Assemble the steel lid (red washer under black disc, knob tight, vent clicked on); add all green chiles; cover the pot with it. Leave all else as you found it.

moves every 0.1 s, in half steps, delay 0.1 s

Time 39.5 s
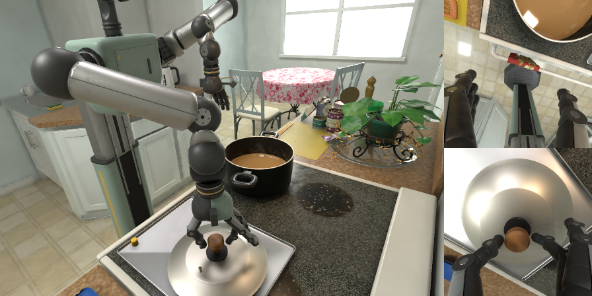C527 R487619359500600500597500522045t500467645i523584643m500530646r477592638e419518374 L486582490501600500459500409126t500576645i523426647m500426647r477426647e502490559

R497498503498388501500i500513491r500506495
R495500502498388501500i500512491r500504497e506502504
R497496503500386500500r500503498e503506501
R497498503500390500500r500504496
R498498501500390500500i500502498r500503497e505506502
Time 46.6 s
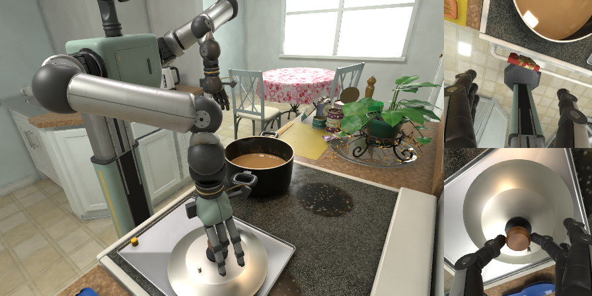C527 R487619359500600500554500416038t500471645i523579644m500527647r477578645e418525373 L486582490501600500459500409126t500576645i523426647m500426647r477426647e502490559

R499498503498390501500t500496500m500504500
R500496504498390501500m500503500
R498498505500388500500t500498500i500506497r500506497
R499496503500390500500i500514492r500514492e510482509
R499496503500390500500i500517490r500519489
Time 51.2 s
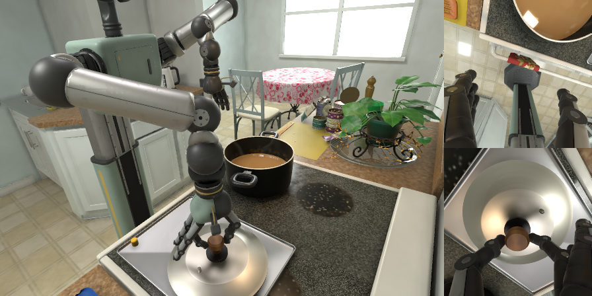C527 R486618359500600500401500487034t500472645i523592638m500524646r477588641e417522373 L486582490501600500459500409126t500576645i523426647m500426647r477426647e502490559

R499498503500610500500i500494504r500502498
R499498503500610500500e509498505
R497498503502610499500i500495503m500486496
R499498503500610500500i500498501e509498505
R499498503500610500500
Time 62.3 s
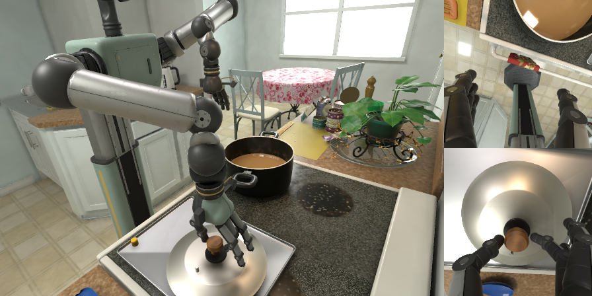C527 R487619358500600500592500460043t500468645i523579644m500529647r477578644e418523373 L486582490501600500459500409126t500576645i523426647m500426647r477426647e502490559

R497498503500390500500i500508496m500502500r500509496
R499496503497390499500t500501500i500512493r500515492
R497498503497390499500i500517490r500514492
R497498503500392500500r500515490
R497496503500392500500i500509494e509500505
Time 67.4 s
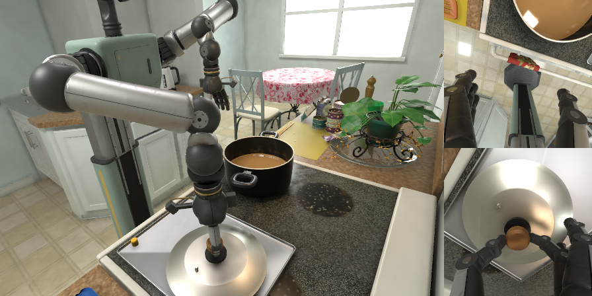C527 R486619358500600500483500599032t500473644i523577645m500523646r477570648e417524372 L486582490501600500459500409126t500576645i523426647m500426647r477426647e502490559

Ri500483505r500483503
Ri500483504r500483502
Ri500483503r500483502
Ri500483502r500483501
Ri500483501r500483500
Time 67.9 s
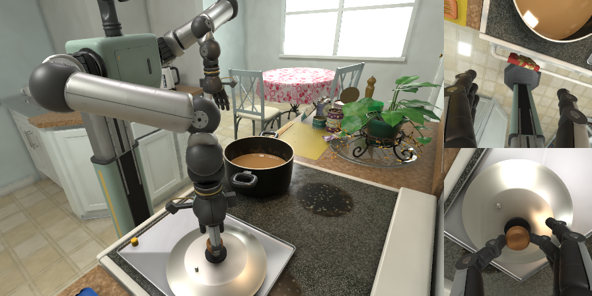C527 R486619358500600500483500599032t500473644i523552652m500523646r477544653e417524372 L486582490501600500459500409126t500576645i523426647m500426647r477426647e502490559

Ri500483500r500483499
Ri500483499r500483498
Ri500483498r500484497
Ri500505498r500505498
Ri500484497r500486496
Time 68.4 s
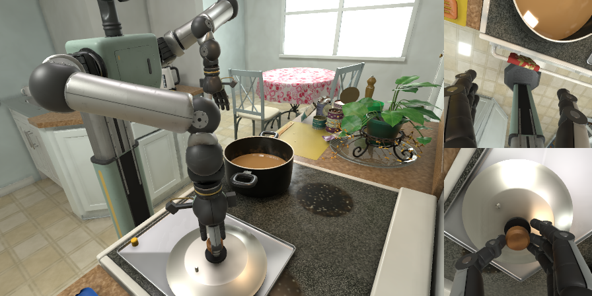C527 R486619358500600500483500599032t500473644i523527652m500523646r477520651e417524372 L486582490501600500459500409126t500576645i523426647m500426647r477426647e502490559

Ri500484496r500485495
Ri500484497r500484495
Ri500485495r500487495
Ri500487495r500485494
Ri500485494r500485493
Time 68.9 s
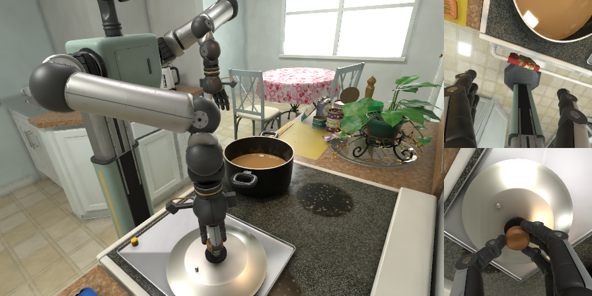C527 R486619359500600500483500599032t500473644i523512647m500523646r477510647e417524372 L486582490501600500459500409126t500576645i523426647m500426647r477426647e502490559

Ri500485493r500485493
hold
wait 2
R496496502i500487494
hold
R496496502
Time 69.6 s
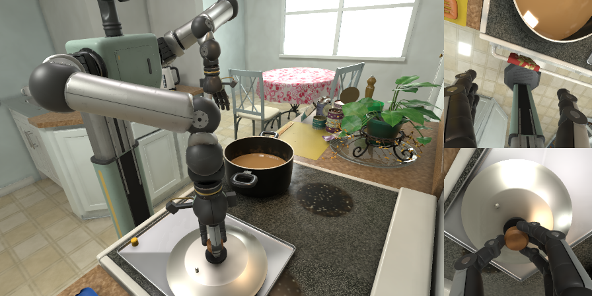C527 R486619358500600500483500599032t500472645i523507646m500522646r477507646e417524372 L486582490501600500459500409126t500576645i523426647m500426647r477426647e502490559

Ri500488494r500488494
hold
hold
R497500503500518500500
R499502503500540500500e509496505
R499506503500558500500
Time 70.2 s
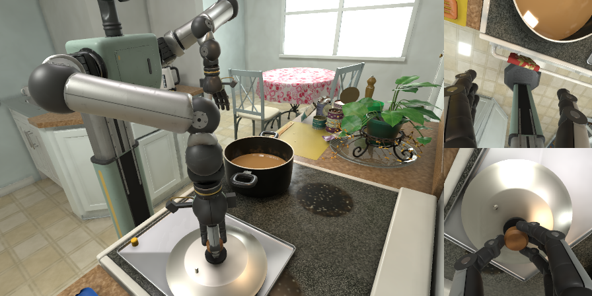C527 R486619358500600500493500600032t500471645i523506645m500521646r477507646e416524372 L486582490501600500459500409126t500576645i523426647m500426647r477426647e502490559

R499508503500568500500e511508506
R501512502502574499500e511508506
R500514500503576501500e511504504
R500514500503578501500e511512504
R499514498502578499500e505516502
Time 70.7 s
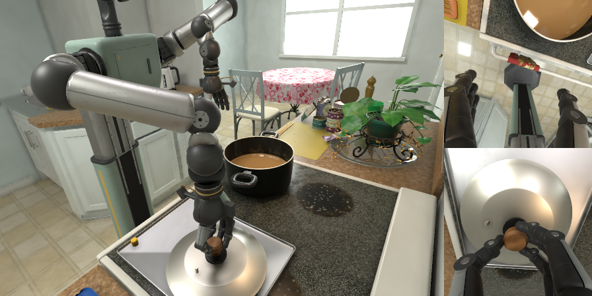C527 R486619358500600500555500584032t500471645i523505645m500521645r477506646e418524373 L485582490501600500459500409126t500576645i523426647m500426647r477426647e502490559

R497514499500576500500e505508502
R497514499500576500500e509506505
R497514499503578501500e508510503
R497514499502578499500e506510504
R495512498502578499500e503512503
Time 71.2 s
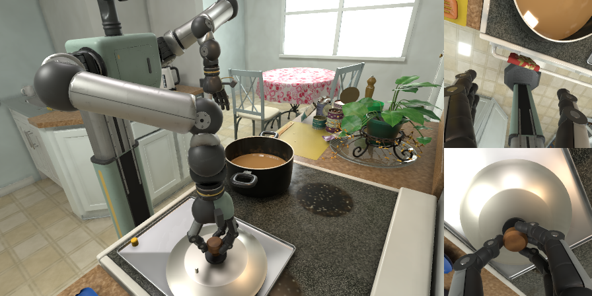C527 R487619358500600500596500527032t500470645i523504644m500520645r477506645e418524373 L486582490501600500459500409126t500576645i523426647m500426647r477426647e502490559

R495512498502576499500e503508501
R495512498500578500500e505504502
R494512501500576500500e503510501
R494512501502558499500
R494512501502538499500
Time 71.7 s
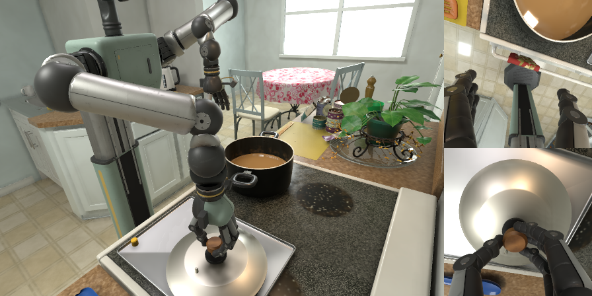C527 R487619357500600499592499461032t500469645i523503644m500520645r477506645e418525373 L486582490501600500459500409126t500576645i523426647m500426647r477426647e502490559

R498498501500498500500 L498500501
hold
hold
hold
hold
Rt500529490i500495498m500468484r500492497
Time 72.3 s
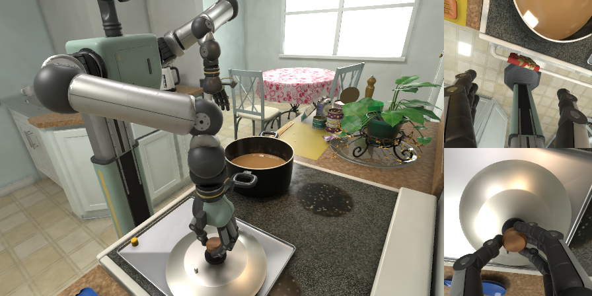C527 R487619357500600500591500458032t500469645i523503644m500519645r477505645e418525373 L486582490501600500459500409126t500576645i523426647m500426647r477426647e502490559

Rt500514497i500497498m500485495r500496498 L499498503
Rt500499500i500499500m500499500r500499500
Ri500499500m500501500r500499500
Ri500499500r500499500
Rt500500499
Rt500499500i500516506m500503500r500516505
Rt500495500i500560506m500511501r500560504
Rt500494500i500592489m500514501r500589487
Rt500496500i500576484m500510501r500576481
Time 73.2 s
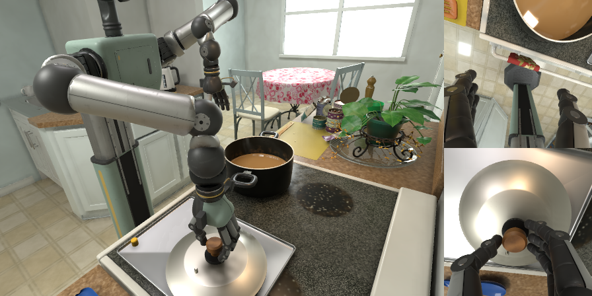C527 R487619357500600500591500458044t500464645i523535653m500526646r477537653e418525373 L486582490501600500459500409126t500576645i523426647m500426647r477426647e502490559

Rt500499500i500539485m500504501r500538485
R499486503t500502500i500518488r500518488
R499468503t500503500i500511492r500509493e504474505
R497460503t500503500i500509493r500508494e505464507
R498462505i500505495r500505496e505472507
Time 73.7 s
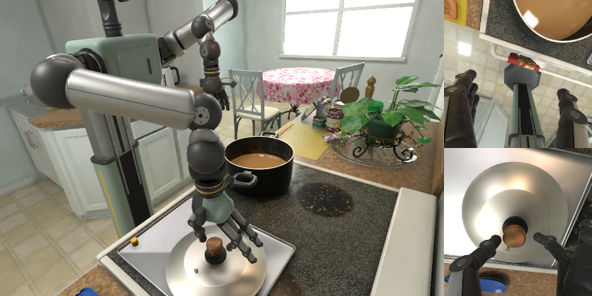C527 R487615357501600500591499458052t500463645i523599633m500533647r477599632e418523373 L486582490501600500459500409126t500576645i523426647m500426647r477426647e502490559

R498476505e507486506
Ri500504497
Ri500502498
Ri500504496
Rt500501500i500502498m500499500
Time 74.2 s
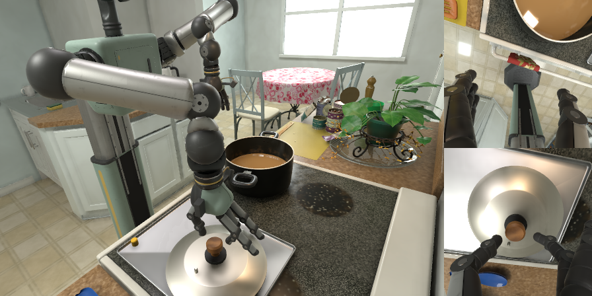C527 R487612357501600500591499458051t500465645i523601631m500533647r477602629e417518373 L486582490501600500459500409126t500576645i523426647m500426647r477426647e502490559

R476494511500484500500t500504500m500495500
R444488521500464500500t500508500m500492500
R414488527498444501500t500511500m500494500
R395490534500428500500t500505500m500494500e405486468
R387504537500422500500t500506500m500495500e403496473
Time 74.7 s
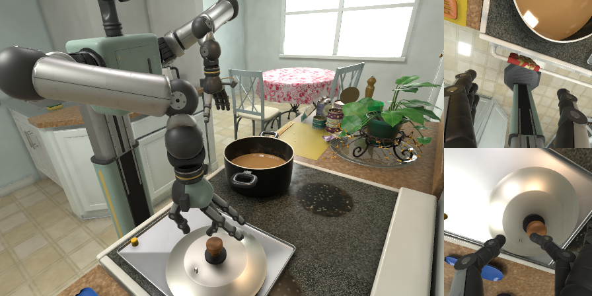C527 R474610362500600499599500489037t500472645i523603629m500527647r477602630e406516368 L486582490501600500459500409126t500576645i523426647m500426647r477426647e502490559

R387518537500422500500t500503499i500499501m500494499e403506479
R390528538499422503500t500501500m500499500
R394528538499424503500t500501500m500499500
R402526535501430502500t500501500
R411522531501438502500
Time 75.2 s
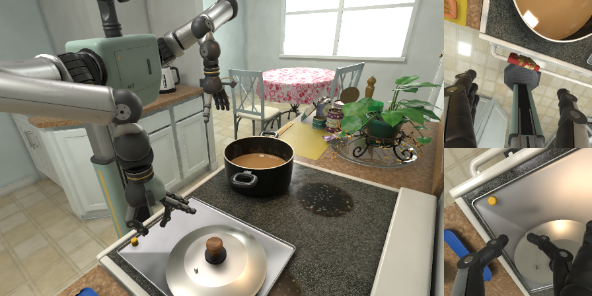C527 R444616371501600499581500559029t500475645i523602630m500522647r477602630e378519363 L486582490501600500459500409126t500576645i523426647m500426647r477426647e502490559

R426518526501448502500i500501499
R442514521500458500500
R464508514500474500500
hold
hold
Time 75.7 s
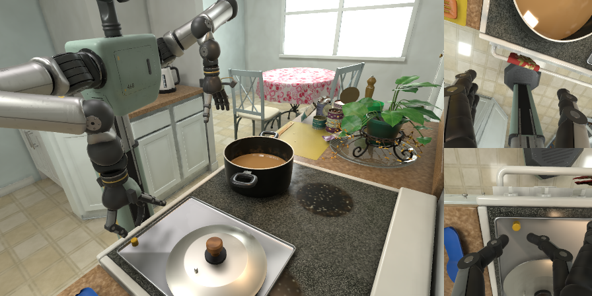C527 R429620376501600500553499585028t500476645i523603629m500522647r477602630e360526364 L485582490501600500459500409126t500576645i523426647m500426647r477426647e502490559

hold
hold
R496518502
R496536500
R496540500
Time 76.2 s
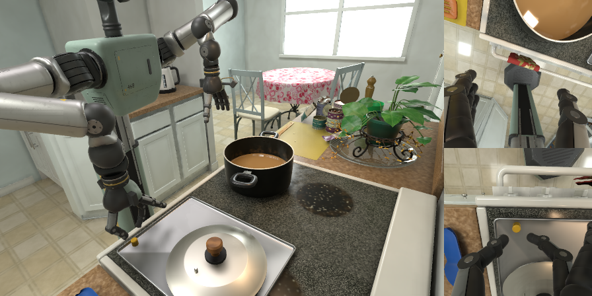C527 R428623376500600500553500585028t500476645i523603629m500522647r477602630e361526363 L485582490501600500459500409126t500576645i523426647m500426647r477426647e502490559

R498532501
R499526503
R499518503
hold
hold
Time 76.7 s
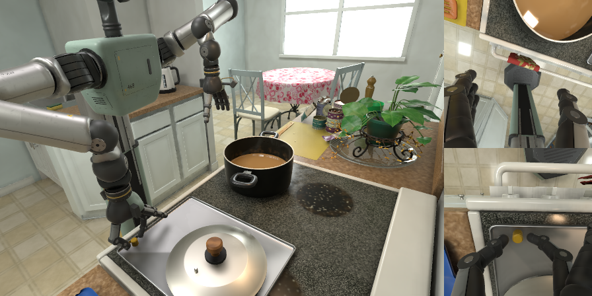C527 R428631376500600500553500585028t500476645i523603629m500522647r477602630e363528363 L486582490501600500459500409126t500576645i523426647m500426647r477426647e502490559

R499498503
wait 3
Rt500503500m500496500
Rt500505500m500494500
hold
Rt500505500m500494500
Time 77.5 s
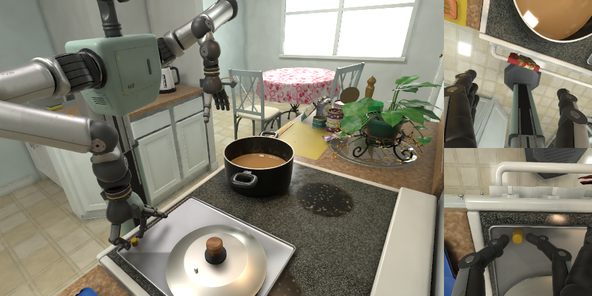C527 R428631376501600500553499585024t500478645i523603629m500519647r477602630e363528363 L486582490501600500459500409126t500576645i523426647m500426647r477426647e502490559

Rt500505500m500494500
Rt500505500m500494500
Rt500501500m500498499
Rt500505498i500498502m500491496r500499501
Rt500509496i500494505m500484493r500496503
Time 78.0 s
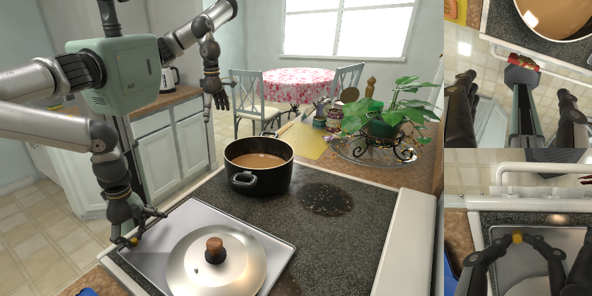C527 R428631376501600500553499585015t500482645i523603629m500514647r477602630e363528363 L486582490501600500459500409126t500576645i523426647m500426647r477426647e502490559

Rt500513495m500480491r500493506
Rt500512495i500494505r500493505
Rt500513495i500494505r500494505
Ri500494505r500494505
Ri500493505r500493504
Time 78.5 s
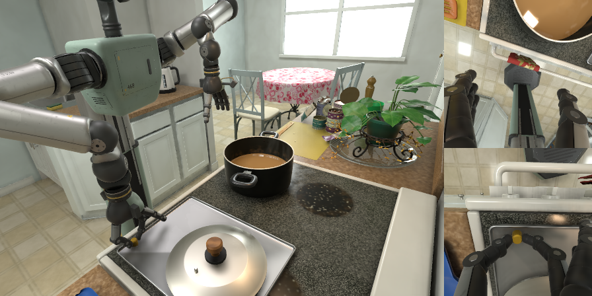C527 R428631376501600500553499585012t500483645i523595635m500513646r477594636e363528363 L486582490501600500459500409126t500576645i523426647m500426647r477426647e502490559

Ri500493504r500495504
R499482503r500495503
R499454503i500495503r500494503
R510434498498494501500i500493504r500496502
R528428485498486501500i500493504r500496502
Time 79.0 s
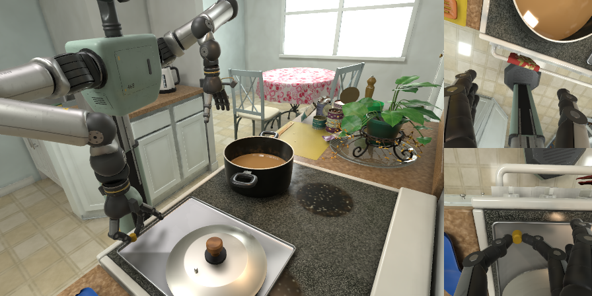C527 R429625376501600500553500585012t500483645i523586641m500513646r477585642e361527363 L486582490501600500459500409126t500576645i523426647m500426647r477426647e502490559

R552436470500476500500i500495502r500496502
R572458460501466502500
R580472454499462503500i500498501r500496502
R582476453498460501500i500498501r500497501e584468502
R582474453499460498500e579468506
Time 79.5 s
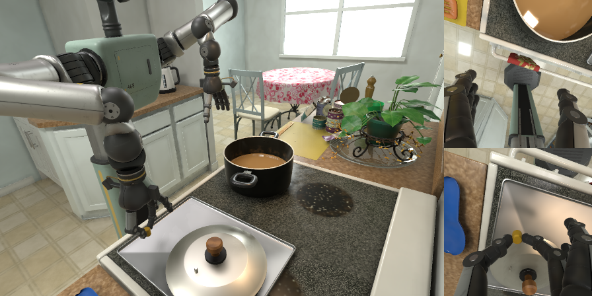C527 R446612365500600500527500596012t500483645i523580644m500513646r477580644e374521363 L486582490501600500459500409126t500576645i523426647m500426647r477426647e502490559

R580472454499462498500e584472511
R578476454497460499500e588478516
R576484455497460499500e592486520
R566502462500464500500e584496522
R548526474500468500500
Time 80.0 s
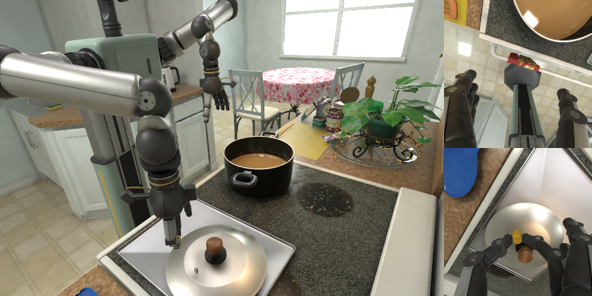C527 R468608352500600500490500600012t500483645i523578645m500513646r477578645e396514366 L485582490501600500459500409126t500576645i523426647m500426647r477426647e502490559

R529536483497474499500
R517534490497482499500
R509522496499490498500
R503508501499496498500
hold
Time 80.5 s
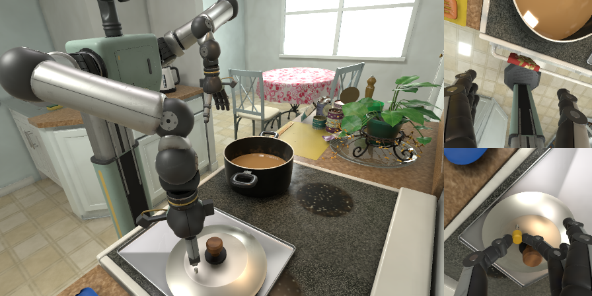C527 R474616348500600500472500596012t500483645i523578645m500513646r477578645e408517369 L485582490501600500459500409126t500576645i523426647m500426647r477426647e502490559

R497496503
hold
R499502503
R499510503
R499516503
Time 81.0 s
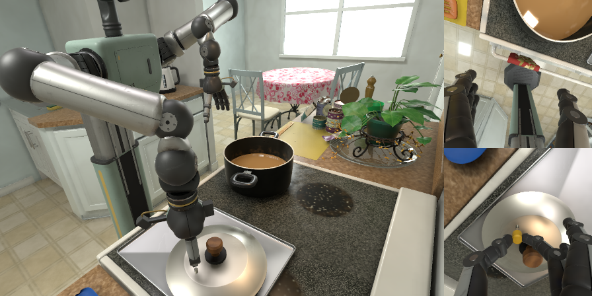C527 R474616348500600500472500596012t500483645i523578645m500513646r477578645e407517369 L486582490501600500459500409126t500576645i523426647m500426647r477426647e502490559

R499516503
R500512504
R500510504
R499508503
R499510503
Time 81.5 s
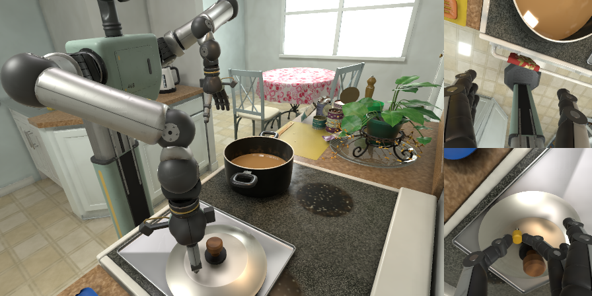C527 R475621348500600500472500596012t500483645i523578645m500513646r477578645e408519369 L486582490501600500459500409126t500576645i523426647m500426647r477426647e502490559

R499512503
R497512503
R497512503
R499512503
R499512503
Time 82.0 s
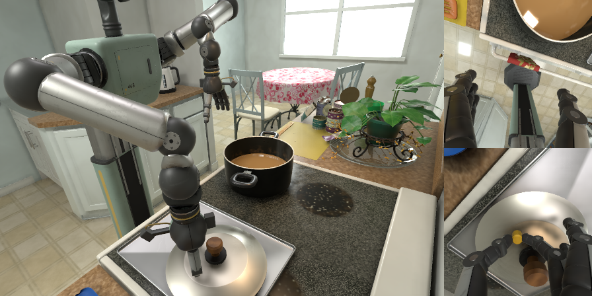C527 R474625348500600500472500596012t500483645i523578645m500513646r477578645e409521369 L486582490501600500459500409126t500576645i523426647m500426647r477426647e502490559

R499514503
R497514503
hold
hold
R497504503
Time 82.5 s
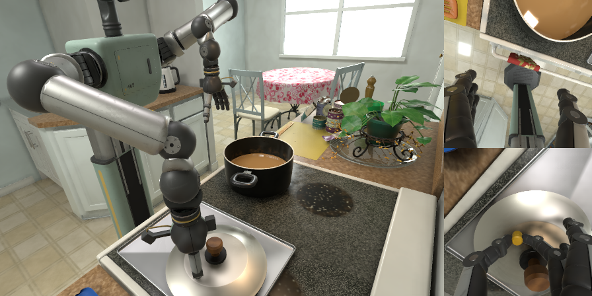C527 R475626348501600500472500596011t500483644i523578645m500512646r477578645e410523369 L485582490501600500459500409126t500576645i523426647m500426647r477426647e502490559

R497500503
R496496502
R497492503
hold
R497494503
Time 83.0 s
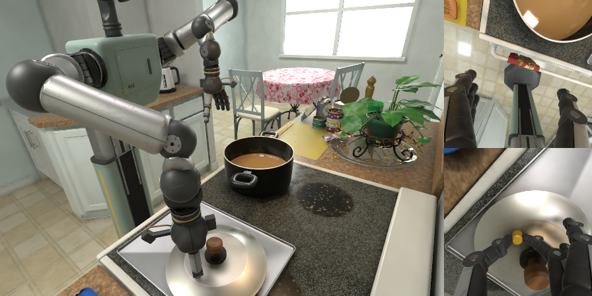C527 R475626348500600500472500596012t500483644i523578645m500513646r477578645e409522369 L486582490501600500459500409126t500576645i523426647m500426647r477426647e502490559

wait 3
R499496503t500509496m500486494r500499500
R499498503t500503499m500495498r500499500
Rt500499500m500501500r500501500
R497490503r500501500
R497468503t500499500
R500446504t500499500m500501500
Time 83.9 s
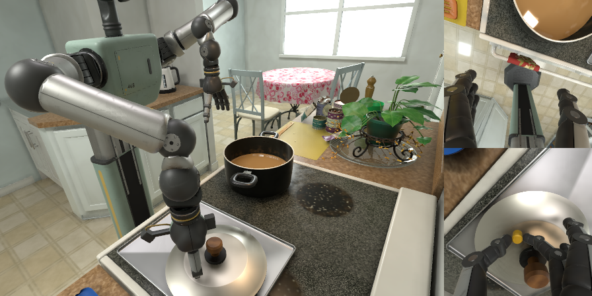C527 R474624348500600500472500596015t500481645i523578645m500515647r477579645e409522369 L486582490501600500459500409126t500576645i523426647m500426647r477426647e502490559

R507432512t500497500i500504498m500504500r500504498
R517430523t500493500i500513493m500508500r500513492
R532454534t500490500i500516491m500511500r500514492
R543482542t500488500i500515490m500512500r500514492
R539498539t500487500i500512491m500512500r500510493
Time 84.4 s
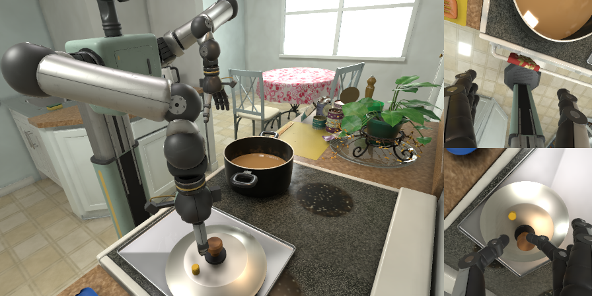C527 R480610353501600500472500596030t500475645i523591638m500523647r477590638e410515370 L485582490501600500459500409126t500576645i523426647m500426647r477426647e502490559

R530500533t500492500i500509493r500509493
R515498520i500506495
R503496507i500503497r500506495
hold
hold
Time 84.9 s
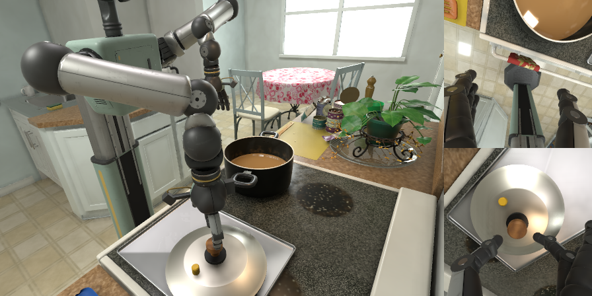C527 R486610358500600500472500596049t500466645i523601630m500533647r477599632e416516373 L486582490501600500459500409126t500576645i523426647m500426647r477426647e502490559

Ri500501499 L524508520499498494500t500498500i500502500m500502500r500502500e492486517
Rr500501499 L550516539496494486500t500495500i500505500m500505500r500505500e489486535
L570522554496492480500t500492500i500508500m500508500r500508500e497502552
L581526565497490477500t500490500i500510500m500510500r500510500e504520557
Rr500501499 L586528567496488476500t500490500i500511500m500511500r500511500e503526562
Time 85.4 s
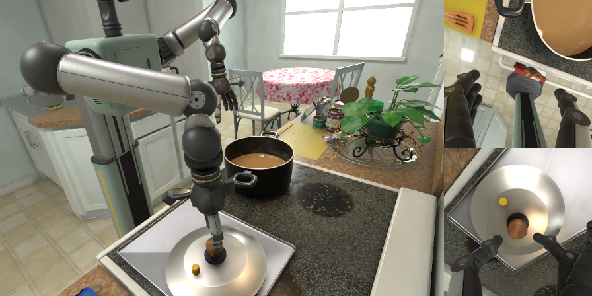C527 R486610358500600500472500596049t500466645i523602629m500533647r477601630e416516373 L498586498512599498463503407119t500570645i523433647m500433647r477433647e501488566

Rr500502498 L586528565496490476500t500491500i500511500m500511500r500511500e501528561
L586528565496490476500t500493500i500511500m500511500r500511500e499532562
L586528565495490474500t500494500i500510500m500510500r500510500e496536561
L588530566495490474500t500494500i500504500m500504500r500504500
L588530566495490474500t500493500i500504500m500504500r500504500
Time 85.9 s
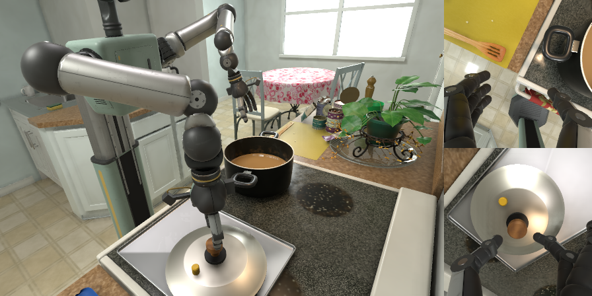C527 R486610358500600500472500596049t500466645i523602629m500533647r477601631e416516373 L523594515534594496473505404092t500558646i523449647m500449647r477449647e500497584

L587528564495490474500t500499500i500501500m500501500r500501500
L587528564496488476500t500499500i500504500m500504500r500504500
L587528564496488476500t500500499i500501500m500501500r500501500e486564558
L589530563495490474500t500496499e483576560
L587530564495490474500i500501500m500501500r500501500e478564554
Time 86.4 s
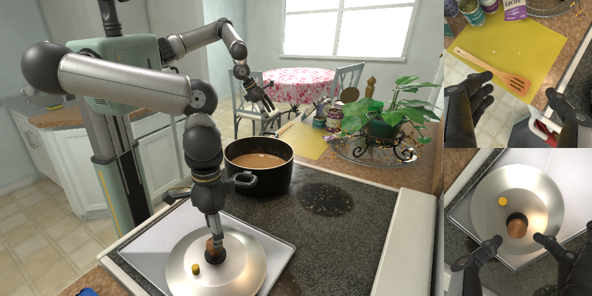C527 R486610358500600500472500596049t500466645i523602629m500533647r477601631e416516373 L548602533554584497485506401086t500555645i523451647m500451647r477451647e497511601

L587528564495490474500t500493500i500503500m500503500r500503500e478556545
L590528565495490474500t500498500i500499500m500499500r500499500e477554541
L590528565495490474500i500499500m500499500r500499500e479542531
L588526561495490474500
L586526560495490474500e490536511
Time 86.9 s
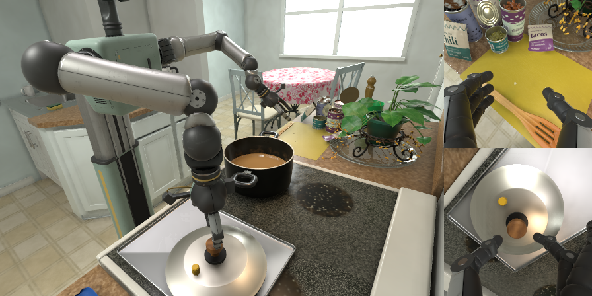C527 R486610358500600500472500596049t500466645i523602629m500533647r477601631e416515373 L573610550571570500495504400081t500551645i523452647m500452647r477452647e491525613

L577524556496490476500
L567520547495492478500
L553514536496496482500
L540510526496496486500
L521504513
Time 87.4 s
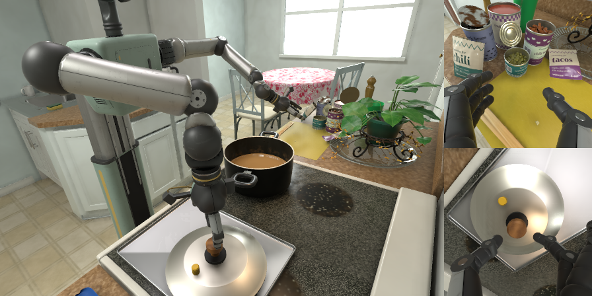C527 R486610358500600500472500596049t500466645i523602629m500533647r477601631e416516373 L592616563583556504504501400082t500551645i523451647m500451647r477451647e490532614

L505498502
hold
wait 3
L497498499
hold
L496496500
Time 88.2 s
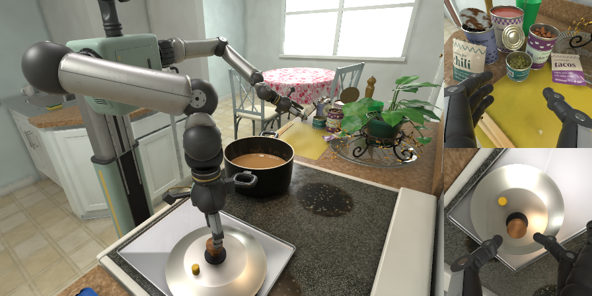C527 R486610358500600500472500596049t500466645i523602629m500533647r477601631e416516373 L594616564584555503504500400082t500551645i523451647m500451647r477451647e491533613

hold
L497496499
hold
L513504501
L538514503
L558524503
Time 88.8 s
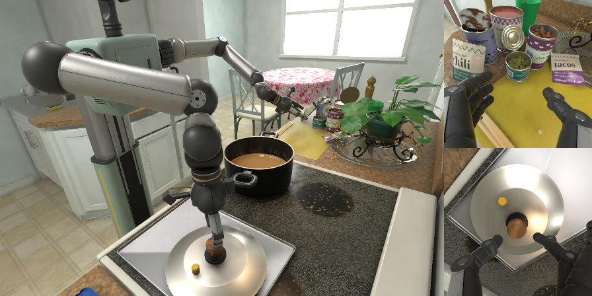C527 R486610358500600500472500596049t500466645i523602629m500533647r477601631e416516373 L595617564584555504504500400082t500551645i523451647m500451647r477451647e491533613

L566532501
L564534502
L554532503
L540524502
L528518503
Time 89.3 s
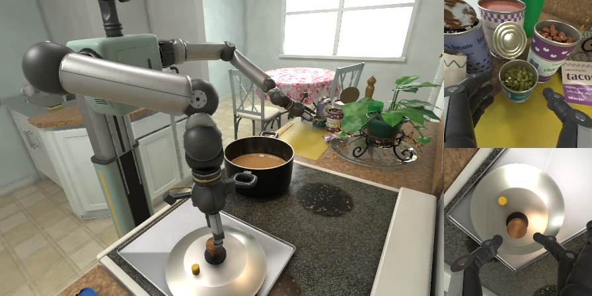C527 R486610358500600500472500596049t500466645i523602629m500533647r477601631e416516373 L612625565583555503504500400082t500551645i523451647m500451647r477451647e500538599

L517510503
hold
hold
L497498499
hold
hold
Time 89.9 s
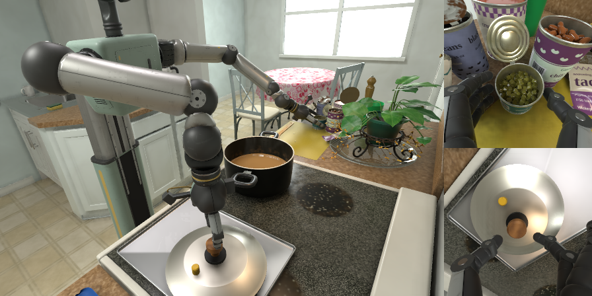C527 R486610358500600500472500596049t500466645i523602629m500533647r477601631e416516373 L617629565584555503504500400082t500551645i523451647m500451647r477451647e502541595

Lt500496500i500503500m500503500r500503500
Lt500495500i500505500m500505500r500505500
Lt500495500
Li500505500m500505500r500505500
Lt500498500i500505500m500505500r500505500
Lt500498500i500505500m500505500r500505500
Lt500497500i500505500m500505500r500505500
